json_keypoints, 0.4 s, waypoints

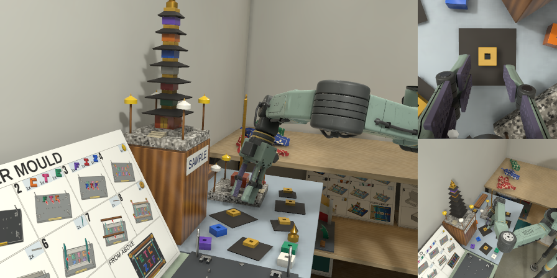R 650 113 68, 17 37 -91, 91 -41 0, 40. Base. Camera 300 1048 427, 43 -88 -21, -89 -45 5
{"arm": {"points": [630.2, 68.3, 177.6, 622.6, 124.8, 67.9, 677.5, 100.4, 67.9]}, "base": [0.0, 0.0, 0.000]}

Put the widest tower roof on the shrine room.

{"arm": {"points": [637.0, 81.2, 146.4, 632.1, 137.4, 37.1, 681.5, 115.5, 37.0]}, "base": [0.1, 0.0, 0.000]}
